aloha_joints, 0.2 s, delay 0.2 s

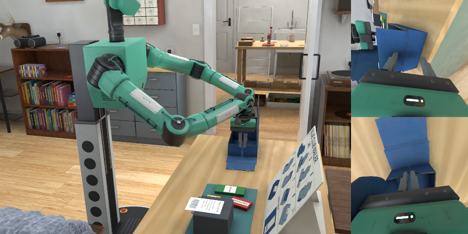R joints 57 18 -60 78 55 -99 -38, 654 -90 894, 1 0 -100, -100 5 -1, 8. L joints 65 39 -85 71 137 -55 1, 663 138 898, -3 -85 -53, 2 53 -85, 64. Torso joints 699. Base. Camera 686 -1646 1563, -20 92 -32, 98 20 -4
[1.129, 0.686, -1.487, 1.234, 2.399, -0.967, 0.011, 0.58, 0.986, 0.316, -1.044, 1.369, 0.955, -1.723, -0.668, 0.07, 0.699, 0.000, 0.000, 0.000]

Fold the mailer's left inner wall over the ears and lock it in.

[1.342, 0.649, -1.729, 1.407, 2.038, -0.779, 0.379, 0.47, 0.976, 0.315, -1.049, 1.352, 0.950, -1.705, -0.677, 0.09, 0.699, 0.000, 0.000, 0.000]
